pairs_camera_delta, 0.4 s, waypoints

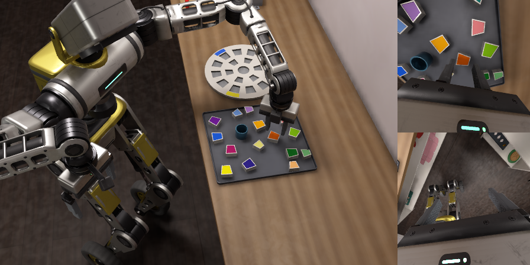R -240 140 1023, 3 63 78, -52 67 -52, 110. L 248 -12 1428, 3 62 78, 91 31 -27, 41. Base. Camera 1172, -3 -63 -78

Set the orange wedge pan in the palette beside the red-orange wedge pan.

R: position x=+0 y=+0 z=+0 | L: position x=+0 y=+21 z=+26 rotation rx=-0.2 ry=-0.1 rz=+0.1 grip=+1 | base forward=+0 left=+0 turn_left=+0.0
